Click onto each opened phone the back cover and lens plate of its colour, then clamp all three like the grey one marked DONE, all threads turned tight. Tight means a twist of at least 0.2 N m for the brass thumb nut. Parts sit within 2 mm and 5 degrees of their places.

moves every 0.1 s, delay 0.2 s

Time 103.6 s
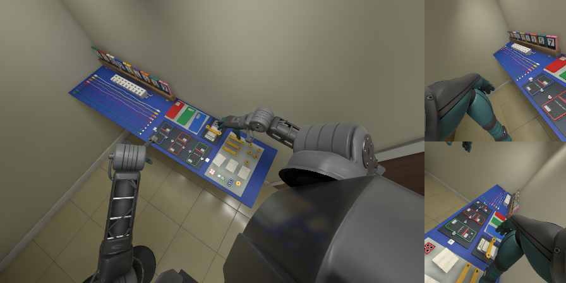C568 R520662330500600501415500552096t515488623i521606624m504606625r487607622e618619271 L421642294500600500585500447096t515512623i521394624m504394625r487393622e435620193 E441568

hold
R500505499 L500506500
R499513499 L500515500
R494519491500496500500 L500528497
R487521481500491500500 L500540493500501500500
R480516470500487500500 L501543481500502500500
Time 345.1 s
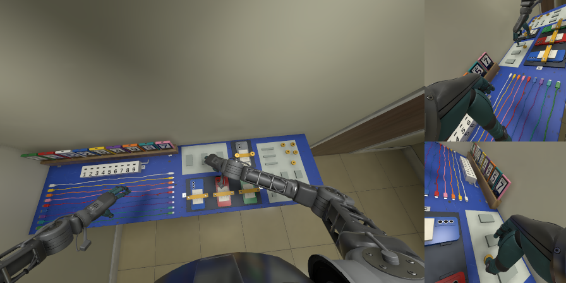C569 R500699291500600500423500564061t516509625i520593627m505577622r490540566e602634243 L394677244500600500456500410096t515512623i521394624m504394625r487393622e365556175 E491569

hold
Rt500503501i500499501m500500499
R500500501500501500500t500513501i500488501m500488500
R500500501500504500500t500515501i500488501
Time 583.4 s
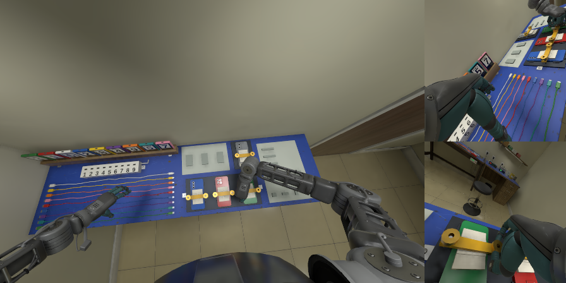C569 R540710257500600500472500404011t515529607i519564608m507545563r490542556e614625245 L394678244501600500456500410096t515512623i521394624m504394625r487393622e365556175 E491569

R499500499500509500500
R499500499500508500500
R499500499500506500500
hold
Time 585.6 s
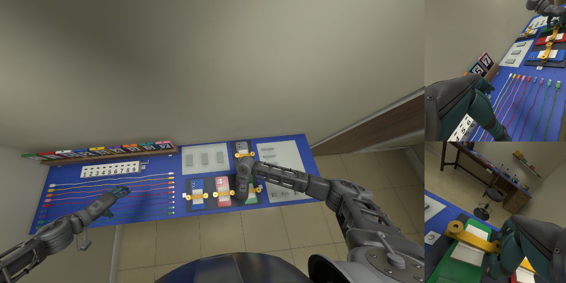C569 R540710256499600499496499400022t517521607i517572608m506544574r490540566e611626248 L394678244500600500456500410096t515512623i521394624m504394625r487393622e365556175 E491569

hold
Rt500502499i500498499
Rt500507498i501493498m500500498r500500498
Rt500503499i500497499m499500500r500500501
Rt501507498i501493498m500500498r500500498
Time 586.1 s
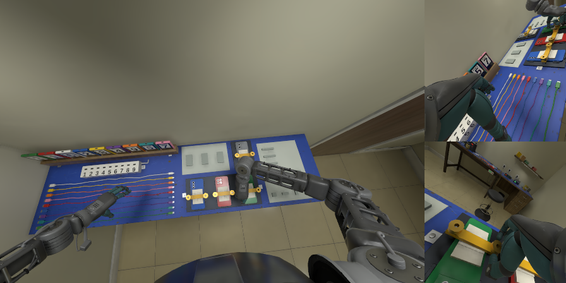C569 R540710257499600499496499400021t517522606i517571607m506544574r490540566e610626249 L394678244500600500456500410096t515512623i521394624m504394625r487393622e365556175 E491569

Rt500497501i500496501m500500501r500500501
hold
R500500499t500499501i500501501
Rt501510497i502492496m500500499r500500499
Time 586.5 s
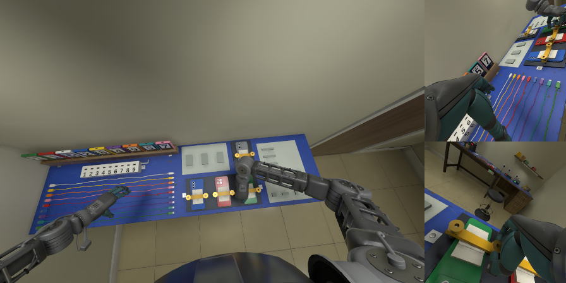C569 R540710257499600499496499400014t517525606i518565607m506544573r490540565e610626249 L394678244500600500456500410096t515512623i521394624m504394625r487393622e365556175 E491569

Rt502521492i503483491m500500497r500500497
Rt503525488i504479487
R500500500500501500500t502522490i504480489m500500497r500500497
R500499500500505500500m500500497r500500497
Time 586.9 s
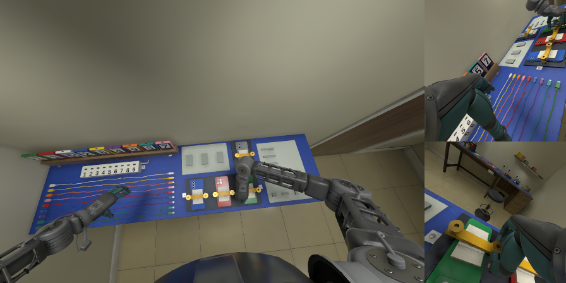C569 R540710257499600499496499400011t517528606i518563606m506544572r490540564e610626249 L394678244500600500456500410096t515512623i521394624m504394625r487393622e365556175 E491569

R500499499500508500500t502520492i503482491m500500497
R500500499500508500500t502518492i502483491m500500497r500500497
R500500499500508500500t503516493i502485493m500500497r500501497
R501500499500508500500t503514493i499487493m500500497
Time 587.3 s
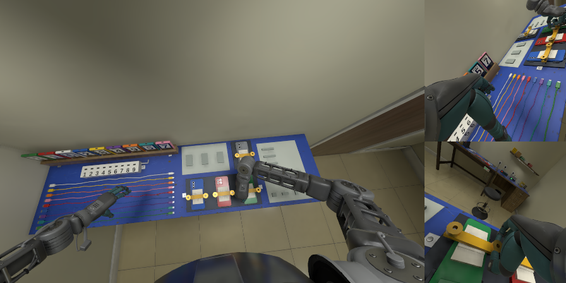C569 R540710257500600499488499401010t516529606i519563607m506544568r490540560e611626248 L394678244501600500456500410096t515512623i521394624m504394625r487393622e365556175 E491569

R500500498500508500500t503512495i495489494m500500497r500501498
R498500499500508500500t504510496i498490495m500500497r500501498
R498500499500509500500t505509496i501490496m500501498
R499501499500509500500i501490496r500501499
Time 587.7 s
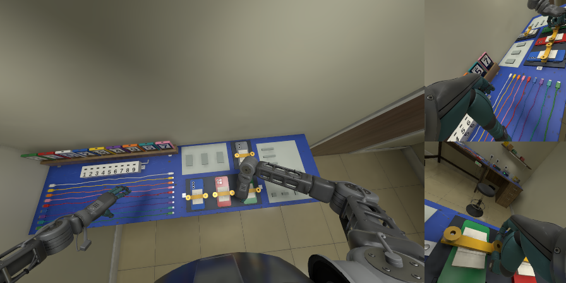C569 R540710257500600499477499403010t515529607i518563607m506544564r490542557e613626246 L394678244500600500456500410096t515512623i521394624m504394625r487393622e365556175 E491569

R499501499500509500500t505508496i501491496
R499501499500508500500
R500500499500509500500
R500500499500509500500
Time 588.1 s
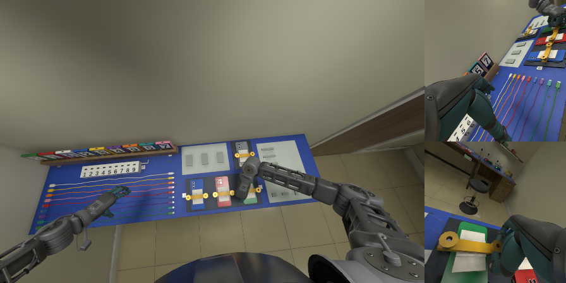C569 R540710257500600500466500406011t515529607i518564608m506545563r490543556e615625244 L394678244501600500456500410096t515512623i521394624m504394625r487393622e365556175 E491569

R502501498500507500500t505509495i502490495
hold
hold
Rt505510495i502489495
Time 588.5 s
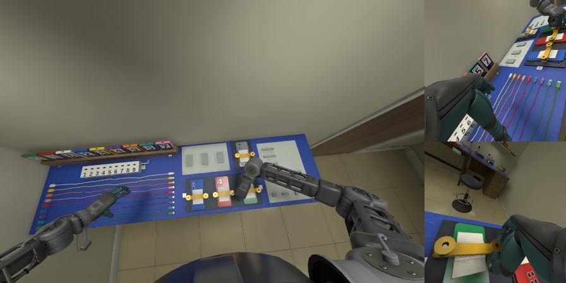C569 R539710257499600500456500410011t515529606i518564607m506545563r490543556e617624242 L394677245500600500456500410096t515512623i521394624m504394625r487393622e365556175 E491569

hold
Rt503505498i501494498
Rt500499500i500499500
Rt500498500i500502500
Rt500496500i500504500
Rt501493500i499508500m500499503r500499502
Rt502493500i499508500m500500506r500499505
Ri499505500m500500506r500497506
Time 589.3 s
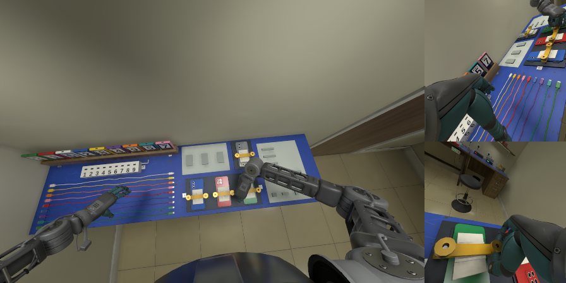C569 R540710257500600500456499410014t514526607i518566607m506545563r490543556e617624242 L394678244500600500456500410096t515512623i521394624m504394625r487393622e365556175 E491569

Rt501499500i499501500m500500506r500498506
R500496501t501501500m500499505r500499505
R501488500m500499504
R508485501m500500503r500501502
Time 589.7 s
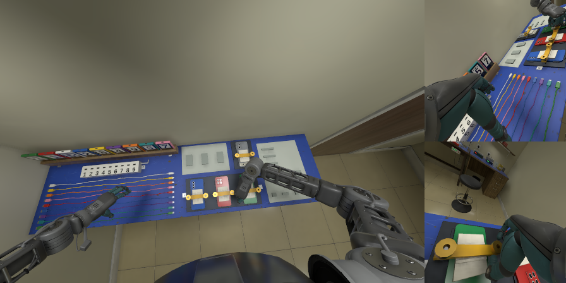C569 R540710257500600500456499410024t516520607i517573608m506544569r490540562e617624242 L394678244500600500456500410096t515512623i521394624m504394625r487393622e365556175 E491569

R520490502r500500501
R534495503r500500501
R545498504500499500500
R545500505
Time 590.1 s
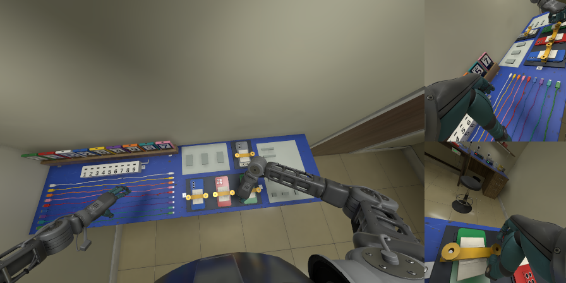C569 R544705257500600500456500410023t517521607i517573608m506544574r490540565e621621242 L394678244501600500456500410096t515512623i521394624m504394625r487393622e365556175 E491569

R536504504
R522509502
R510514500
R502513500
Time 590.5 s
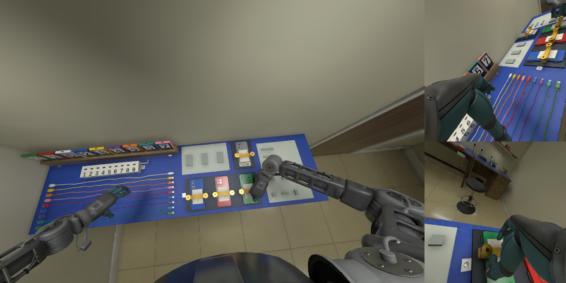C569 R561705259500600500457500410022t517521607i517573608m506544574r490540566e629612239 L394678244501600500456501410096t515512623i521394624m504394625r487393622e365556175 E491569

R499507500500499500500
hold
hold
hold
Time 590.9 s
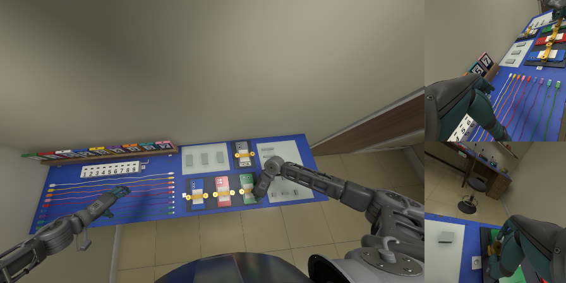C569 R563710259499600500457499410022t517521607i517573608m506544574r490540566e629613238 L394678244500600500456500410096t515512623i521394624m504394625r487393622e365556175 E491569

Rt500502499i500498499
R499500501t500507498i501493498m500500498r500500498
Rt501510500i501490500m500499500r500501500
Rt500507498i501494498m500500499r500500499
Rt501514495i502488494m500500497r500500498
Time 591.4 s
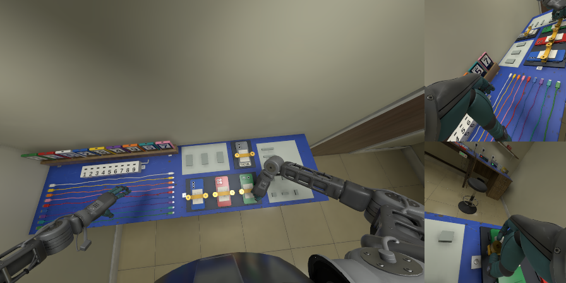C569 R563710259499600500458500409017t517525606i517568606m506544573r490540565e629613238 L394678244500600500456500410096t515512623i521394624m504394625r487393622e365556175 E491569

Rt502521490i504482489m500500497r500500497
Ri504483490m500500497r500500497
R500500499500501500500t503523489i504479489m500500497r500500497
R500500498500504500500m500500497r500500497
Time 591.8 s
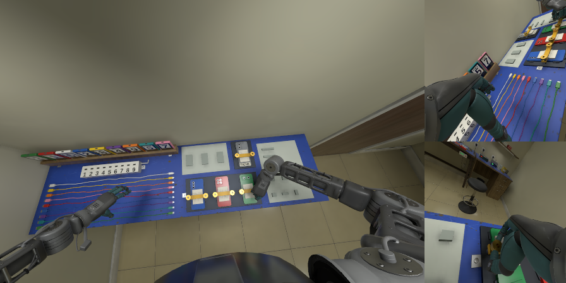C569 R563710259499600500458500409010t517529605i518565606m506544571r490540563e628613239 L394678244500600500456500410096t515512623i521394624m504394625r487393622e365556175 E491569

R500500498500507500500t503521489i504479489m500500497
R500501498500508499500t502520489i503481489m500500497r500501497
R500501498500508499500t503519490i503482490m500500497
R499501499500508500500t503518491i503483491m500500497r500501497
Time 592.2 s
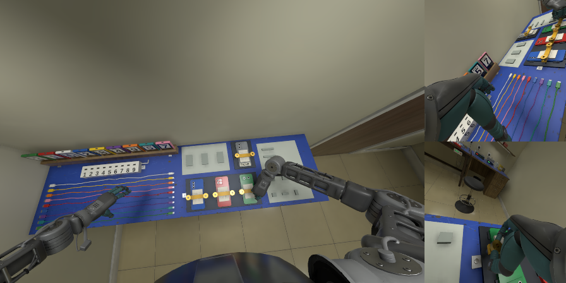C569 R563710259499600499452499412010t517529606i518565607m506544567r490541560e629613238 L394678244501600500456500410096t515512623i521394624m504394625r487393622e365556175 E491569

R499501499501509500500t504517492i503484492r500501498
R499501499501509500500i503485492m500501498
R499501500500509500500t504516493r500501499
R499501500500509500500i503485493m500501499
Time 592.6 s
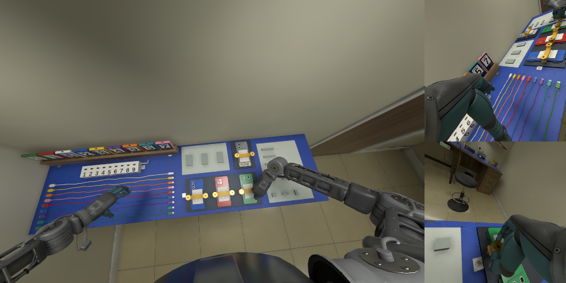C569 R563710259500600499443499418011t516529606i518565607m506544564r490542556e630611237 L394678244501600500456500410096t515512623i521394624m504394625r487393622e365556175 E491569

R499501500501509499500i503486493
R499501500501509499500t504515493
R499501500500509500500
R499501500500510500500
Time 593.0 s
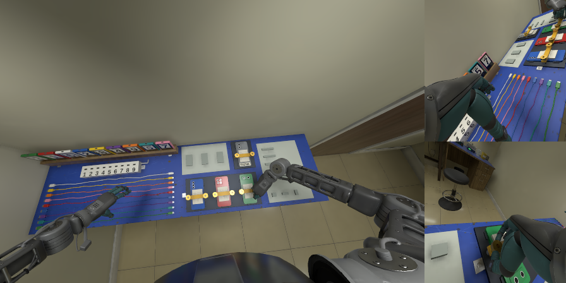C569 R563710259500600499434499425011t515529606i519565607m506545563r490543556e632610235 L394678244501600500456500410096t515512623i521394624m504394625r487393622e365556175 E491569

R499501500501509500500
R499501500501506500500
Rt507515493
hold
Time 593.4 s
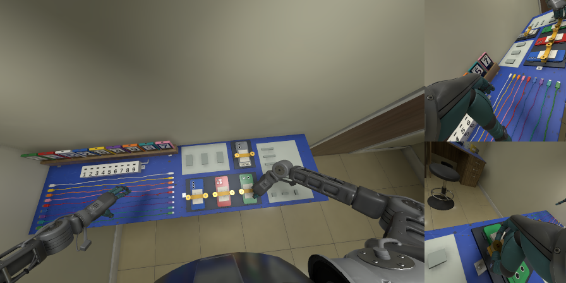C569 R563710259499600499425499433011t514529606i520565607m506545563r490543556e633609234 L394678244501600500456500410096t515512623i521394624m504394625r487393622e365556175 E491569

hold
R499501500501504499500
R499501500500507499500
R499501500500509500500
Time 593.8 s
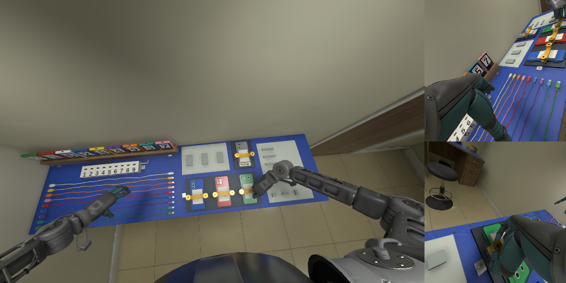C569 R563710259499600499425499434011t514529606i520565607m506545563r490543556e633608233 L394678244501600500456500410096t515512623i521394624m504394625r487393622e365556175 E491569

R499501500501509500500
R499501500501510500500
R499501500500510500500t508516493i500486493
R499501500500509500500
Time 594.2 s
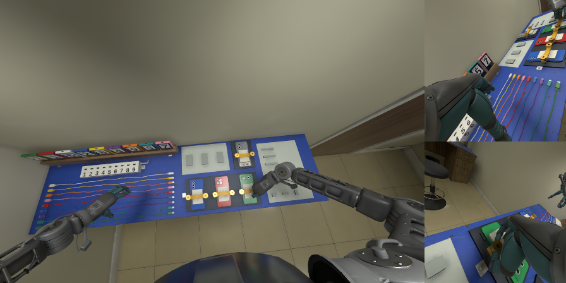C569 R563710259500600499418499443011t514529606i520565607m506545563r490543556e634607232 L394678244501600500456500410096t515512623i521394624m504394625r487393622e365556175 E491569

R499501500501509499500
R499501501501510499500
R498501502501510500500
R499501503501509500500
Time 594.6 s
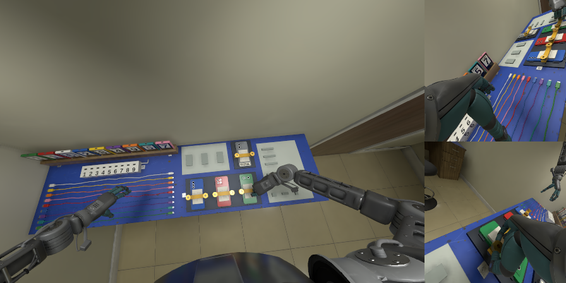C569 R564710259500600499412499453011t517529606i518565607m506545563r490543556e636605231 L394678244501600500456500410096t515512623i521394624m504394625r487393622e365556175 E491569

R499500503501509500500
R499500504501509499500
R499500505501509499500t499515494i503485494
hold
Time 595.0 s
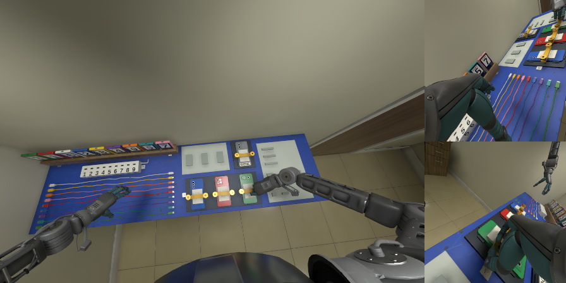C569 R563710258499600499406499465008t524531605i518564606m506545563r490543556e637603229 L394678244501600500456500410096t515512623i521394624m504394625r487393622e365556175 E491569

Rt497513495i502487495
Rt497512494i501488494
Rt496510495i501489495
Rt497507497i501492497
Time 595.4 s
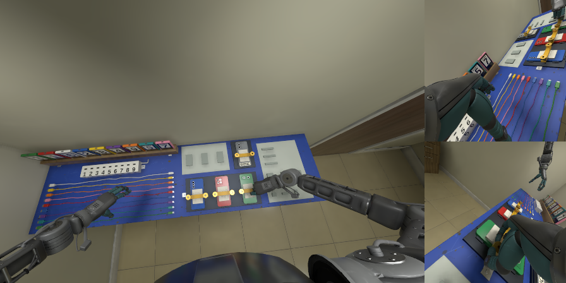C569 R563710258500600499404499470008t524532606i519564607m506545563r490543556e638602229 L394678244501600500456500410096t515512623i521394624m504394625r487393622e365556175 E491569

Rt499503499i500497499
Rt501500500i500501500
Rt501497500i500503500
Rt500495500i500505500
Rt496491500i499509500m500499505r500498504
Rt495490500m500499506r500497506
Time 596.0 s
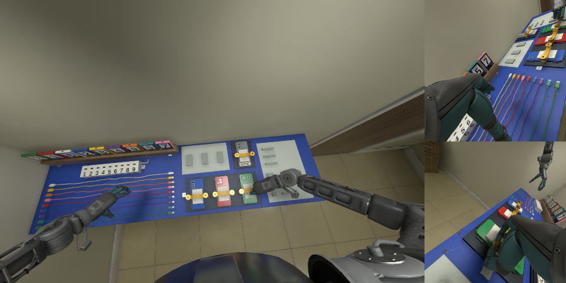C569 R563710259500600500404500471010t525530606i518565607m506545563r490543556e638602229 L394678244501600500456500410096t515512623i521394624m504394625r487393622e365556175 E491569

Rt493494500i499504501m500500507r500497507
R500500499500497500500t495499500m500500506r500499506
R500500499500482500500m500500505
R500500499500465500500r500501503
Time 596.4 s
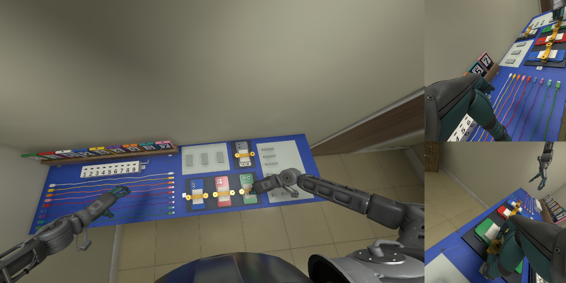C569 R563710260500600500404500471024t520519606i517573607m506544568r490540561e637603229 L394678244500600500456500410096t515512623i521394624m504394625r487393622e365556175 E491569

R499500500500457501500t500501500m500500502
R499500499500455501500
R500500499500455500500e481518522
R500500499500457499500
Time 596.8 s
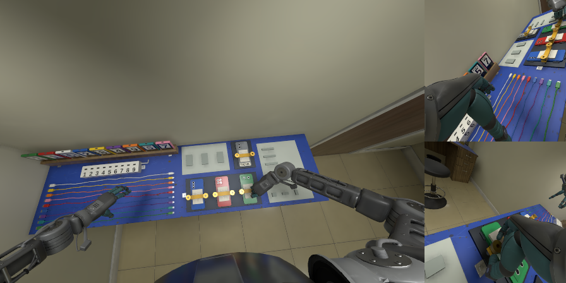C569 R563710259499600500424500435023t516521606i517573608m506544573r490540566e634608233 L394678244500600500456500410096t515512623i521394624m504394625r487393622e365556175 E491569

R501500500500473499500
R501500500500490500500
hold
R500500500
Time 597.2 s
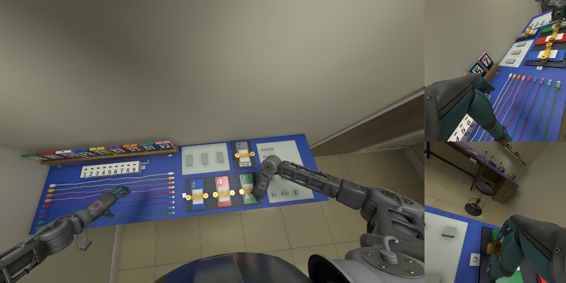C569 R563710259499600500470500405022t517521606i517573608m506544574r490540566e627614240 L394678244500600500456500410096t515512623i521394624m504394625r487393622e365556175 E491569

hold
hold
R500501499
R499501499
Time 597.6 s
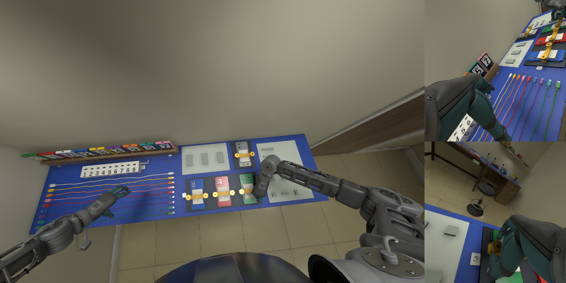C569 R563710259499600500471500404022t517521606i517573608m506544574r490540566e627614240 L394678244500600500456500410096t515512623i521394624m504394625r487393622e365556175 E491569

hold
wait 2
R501499500t500502499i500498499
R501499501t501507498i501493497m500500498r500500498
Rt501510500i501490500m500500501r500499500
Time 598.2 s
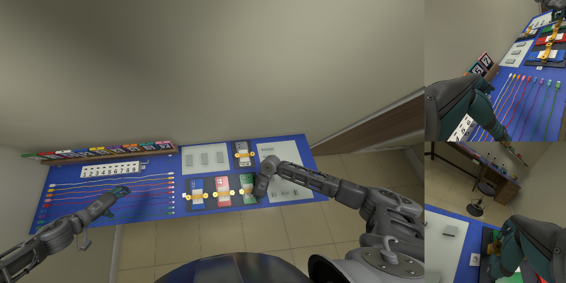C569 R563710259499600500471500404022t517521606i517573608m506544574r490540566e627615240 L394678244500600500456500410096t515512623i521394624m504394625r487393622e365556175 E491569

Rt501507499i501493498m500500499r500500499
Rt501513496i502488495m500500497r500501498
Rt502521490i504482489r500500497
Ri503483490m500500497r500500497
